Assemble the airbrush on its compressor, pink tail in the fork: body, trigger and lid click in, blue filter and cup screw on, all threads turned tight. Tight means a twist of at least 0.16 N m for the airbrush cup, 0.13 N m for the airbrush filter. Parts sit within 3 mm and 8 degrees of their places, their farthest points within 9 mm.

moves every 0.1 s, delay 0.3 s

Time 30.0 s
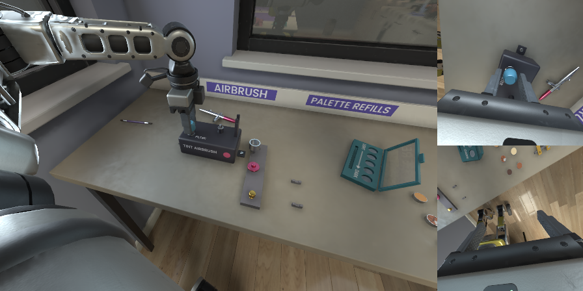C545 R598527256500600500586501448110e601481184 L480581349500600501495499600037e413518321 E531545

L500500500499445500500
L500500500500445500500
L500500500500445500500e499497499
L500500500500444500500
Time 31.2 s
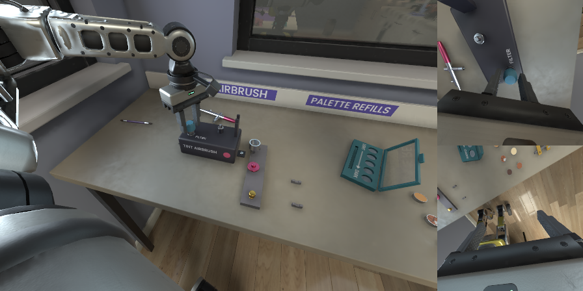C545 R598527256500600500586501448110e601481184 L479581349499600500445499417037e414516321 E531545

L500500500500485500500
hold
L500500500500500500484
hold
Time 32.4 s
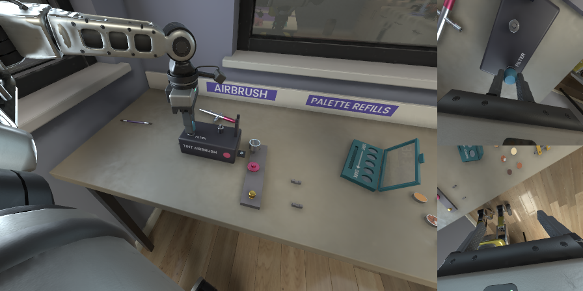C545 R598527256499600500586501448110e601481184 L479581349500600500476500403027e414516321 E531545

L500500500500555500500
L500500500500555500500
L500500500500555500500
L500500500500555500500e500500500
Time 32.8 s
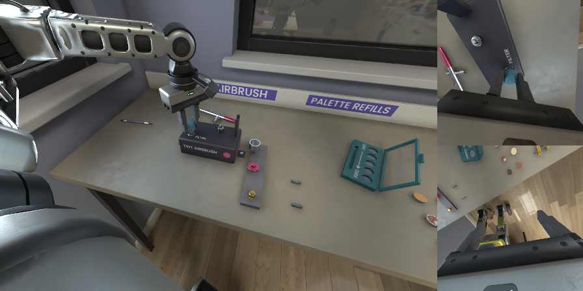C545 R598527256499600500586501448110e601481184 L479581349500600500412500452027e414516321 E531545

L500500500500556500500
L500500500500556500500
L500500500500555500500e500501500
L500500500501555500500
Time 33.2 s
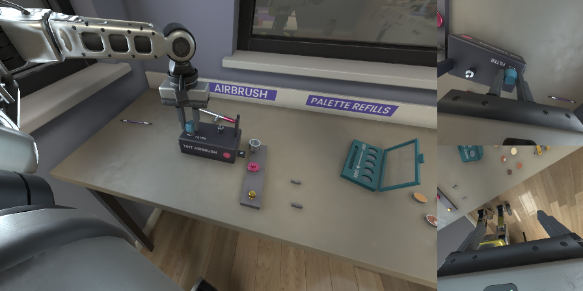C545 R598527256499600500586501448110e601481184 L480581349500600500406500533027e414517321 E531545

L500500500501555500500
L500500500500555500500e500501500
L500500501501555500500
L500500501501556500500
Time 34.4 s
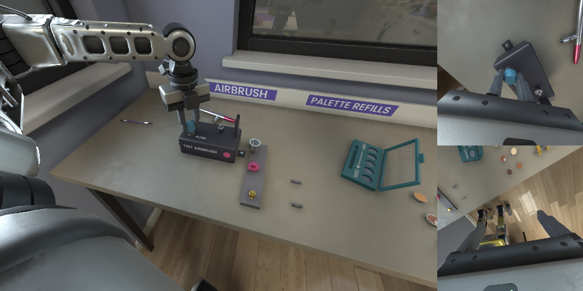C545 R598527256500600500586501448110e601481184 L480581349500600500596500529027e413519321 E531545

L500500501500555500500
L500500501501555499500
L500500501500554499500
L500500501500537500500
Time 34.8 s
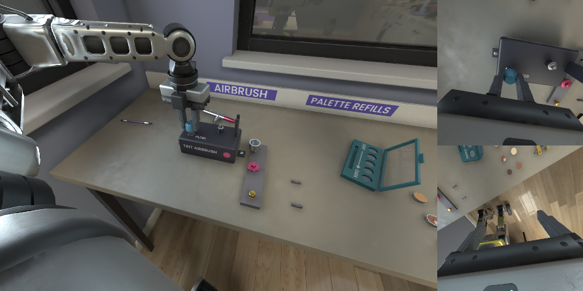C545 R598527256500600500586501448110e601481184 L480581349500600499586500448027e413520321 E531545

hold
hold
hold
L500500500500500500500
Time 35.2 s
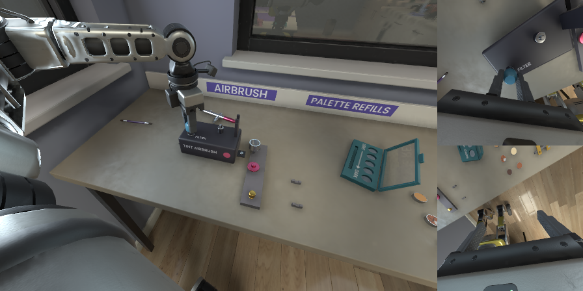C545 R598527256499600500586501448110e601481184 L479581349500600499547500412027e413521321 E531545

hold
hold
hold
L500500500500500500510
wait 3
L500500500500495500500
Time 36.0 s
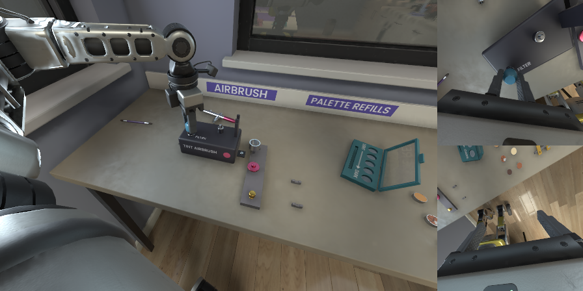C545 R598527256499600500586501448110e601481184 L479581349500600499547500412037e413521321 E531545

L500500500500476499500
L500500500500458499500
L500501500500451500500
L500500500500449500500e501497500
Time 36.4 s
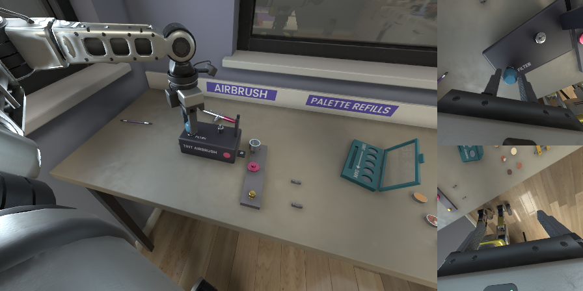C545 R598527256499600500586501448110e601481184 L479581349500600500560500420037e413521321 E531545

L500500500500449500500
L500500500500449500500
L500501500500449500500
L500500500500449500500e501497500
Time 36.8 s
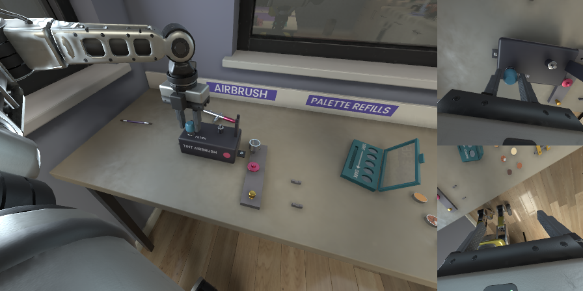C545 R598527256500600500586501448110e601481184 L479581349500600500599500483037e413521321 E531545

L500500500500449500500
L500500500500449500500
L500500500500449500500e500499500
L500500501500449499500
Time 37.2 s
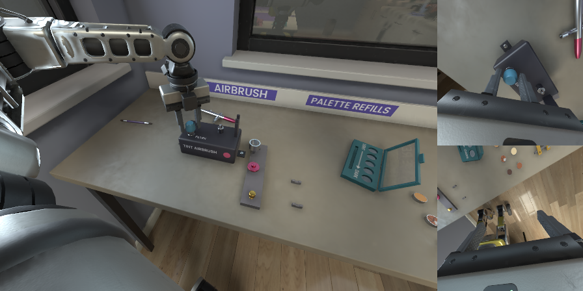C545 R598527256499600500586501448110e601481184 L479581349500600500582500557037e413520321 E531545

L501500500500449499500e499497499
L500500500499449500500
L500500500499449500500
L500500500500449500500
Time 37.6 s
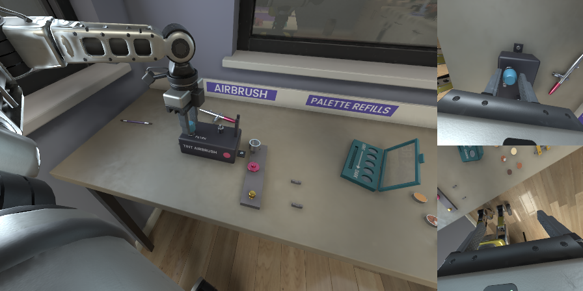C545 R598527256500600500586501448110e601481184 L480582349500600501519499598037e413520321 E531545

L499500500500449500500e499497499
L500500500500449500500
L500500500500449500500
L500501500500449500500e501497500
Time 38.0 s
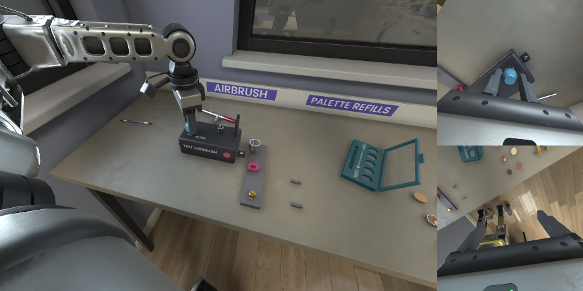C545 R598527256499600500586501448110e601481184 L479582349500600500445500584037e413519321 E531545

L500500500500448499500
L500500500500448499500
L500500500500449500500
L500500500500449500500e501497500
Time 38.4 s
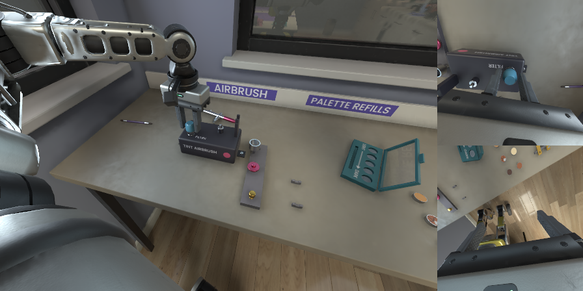C545 R598527256500600500586501448110e601481184 L480582349500600500402500521037e414518321 E531545

L500500500500449500500
L500500500500454499500
L500500500500473500500
L500500500500491500500
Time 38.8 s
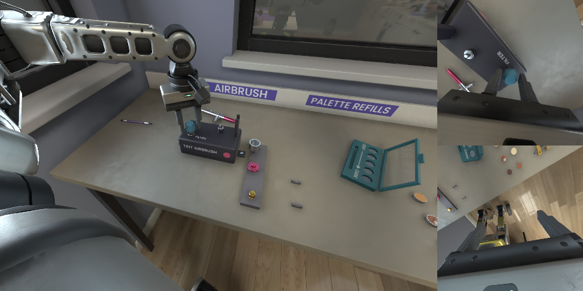C545 R598527256500600500586501448110e601481184 L479582349499600500415500447037e414518321 E531545

hold
L500500500500500500484
hold
hold
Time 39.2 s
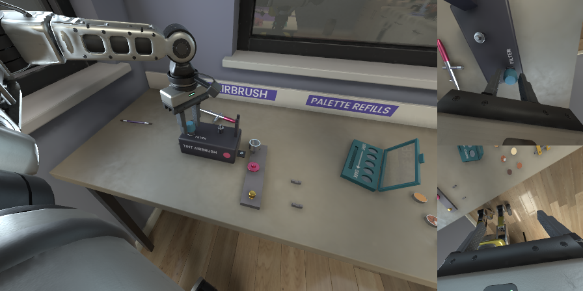C545 R598527256499600500586501448110e601481184 L480582349500600500431500428037e414518321 E531545

hold
L500500500500506500500
L500500500500526500490
L500500500500545500500e501498500
L500500500500553500500
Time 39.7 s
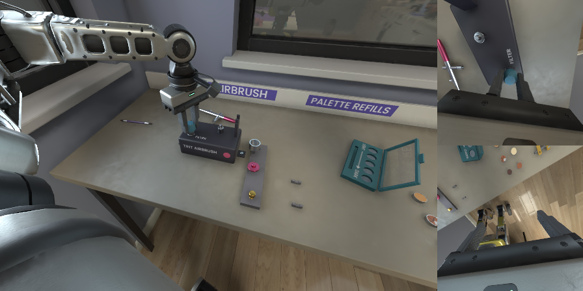C545 R598527256499600500586501448110e601481184 L480582349500600500430500429027e414518321 E531545

L500500500500555500500
L500500500500556500500
L500500500500556501500e500499500
L500500500500555501500
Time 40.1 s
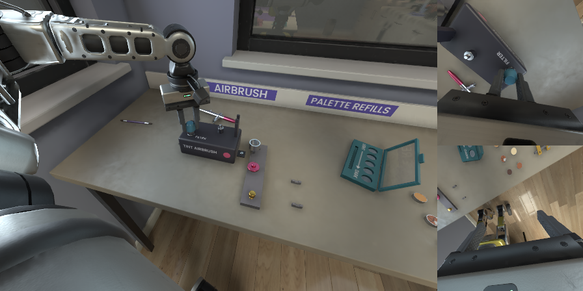C545 R598527256499600500586501448110e601481184 L480582349500600500401500487027e413519321 E531545

L500500500500555500500
L500500500501555500500
L500500500501555501500e500500500
L500500500501556500500
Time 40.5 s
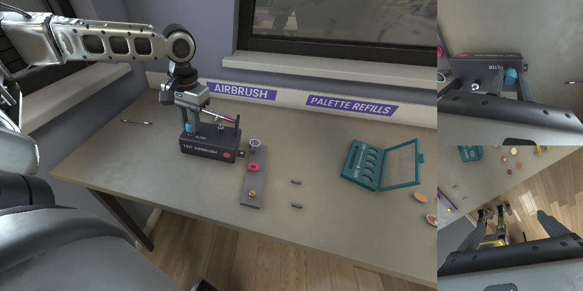C545 R598527256499600500586501448110e601481184 L480582349500600500431500573027e413519321 E531545

L500500501501556500500
L500500501501555500500e500500500
L500500501501555500500
L500500501501555500500
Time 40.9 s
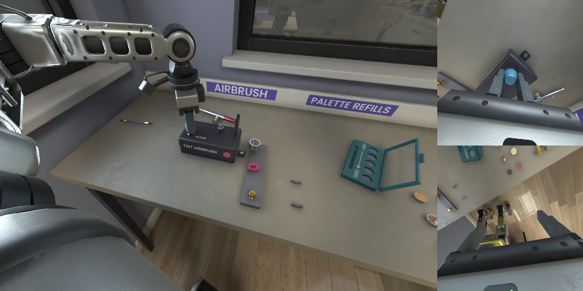C545 R598527256499600500586501448110e601481184 L480582349500600500498500600027e413520321 E531545

L500500501501555500500e498499499
L500500501501556500500
L500500501501556500500
L500500501501555499500
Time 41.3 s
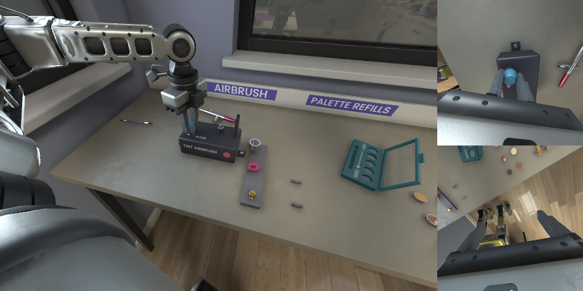C545 R598527256500600500586501448110e601481184 L480582349500600499572500569027e413520321 E531545

L500500501501555499500e499499499
L500500501501555499500
L500500501501555499500
L500500501500556499500
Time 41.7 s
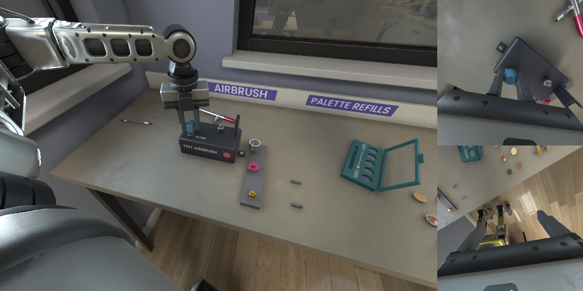C545 R598527256499600500586501448110e601481184 L479582349500600499600500492027e413521321 E531545

L500500501500550499500
L500500501500530499500
hold
hold
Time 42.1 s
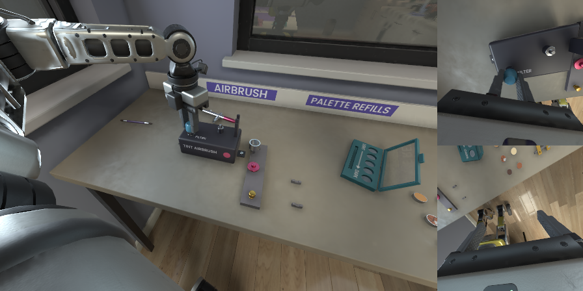C545 R598527256499600500586501448110e601481184 L479582349499600500562500421027e413522322 E531545

L500500501500500499510
hold
hold
L500500499500485500500e501497500
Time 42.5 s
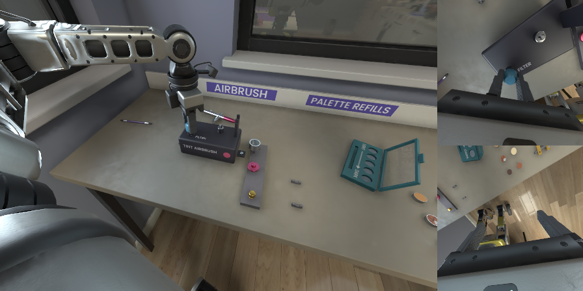C545 R598527256499600500586501448110e601481184 L479582349499600500547500412029e413522322 E531545

L500500499500462500500
L501500500500449500500
L500501500500445500500e501497500
L500500500500445500500
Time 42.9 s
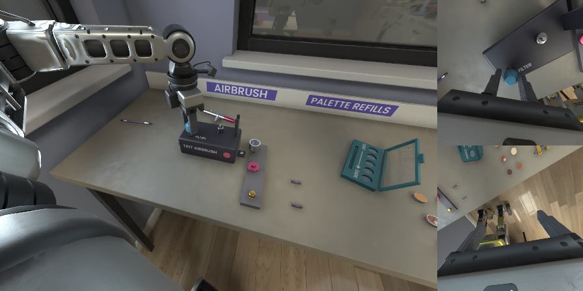C545 R598527256500600500586501448110e601481184 L479582349500600500561500421037e413521321 E531545

L500499500500445499500
L500500500500445499500
L500501500500445500500e501497500
L500500500499445500500
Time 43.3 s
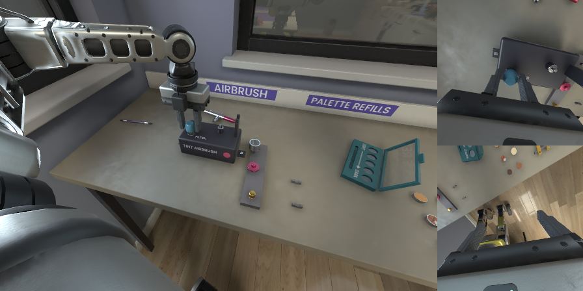C545 R598527256499600500586501448110e601481184 L480582349500600500600500491037e413521321 E531545

L500500500500444500500
L500500500500444500500e500498500
L500500500500445500500
L500500500500445500500
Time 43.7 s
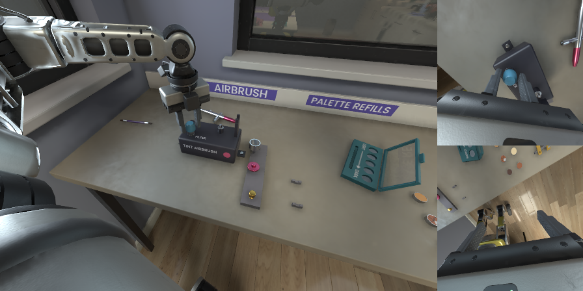C545 R598527256499600500586501448110e601481184 L480582349500600500573500568037e413520321 E531545

L500500500500445500500e501497500
L500500500500445499500
L500500500500445499500
L500500500499444500500
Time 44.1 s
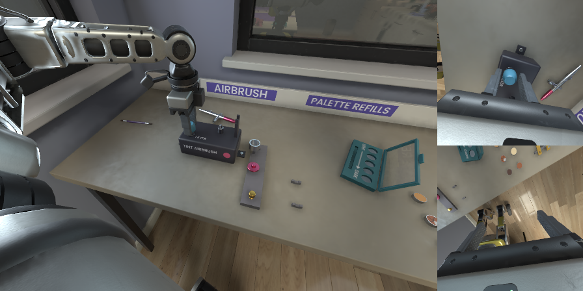C545 R598527256500600500585501448110e601481184 L480582349500600501488499599037e413520321 E531545

L500500500499444500500e501497500
L500500500500445500500
L500499500500445500500
L500500500500445500500e501496500
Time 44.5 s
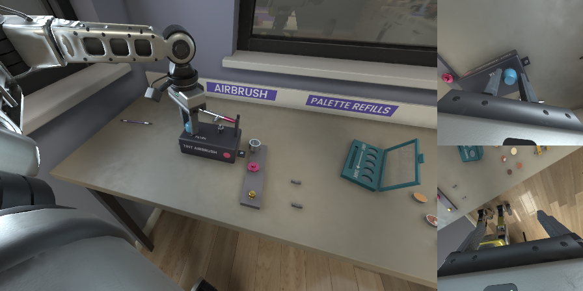C545 R598527256499600500586501448110e601482184 L480582349500600500425500566037e414519321 E531545

L500501500500445500500
L500500500500445499500
L500500500500444499500
L500500500500444500500e501497500
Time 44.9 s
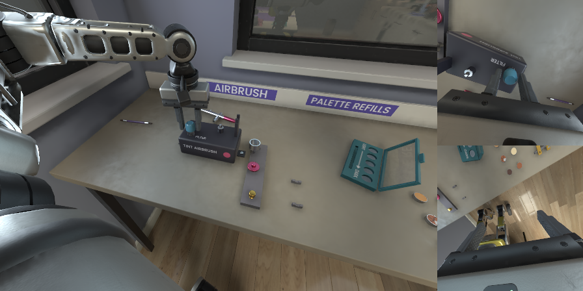C545 R598527256500600500586501448110e601481184 L480582349499600500402499478037e414518321 E531545

L500500500500445500500
L500500500500445500500
L499500499500445500500e499498499
L500500500500459500500
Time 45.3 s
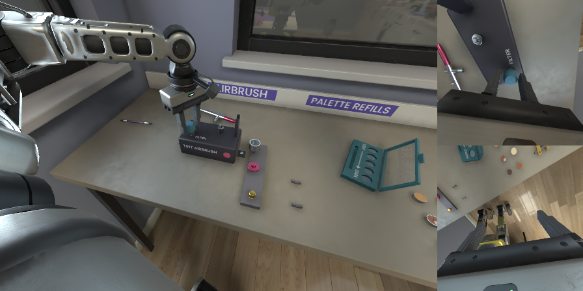C545 R598527256500600500586501448110e601481184 L480582349500600500442500418037e414518321 E531545

L501500500500482500500
L500500500500496500500
L500500500500500500463
hold
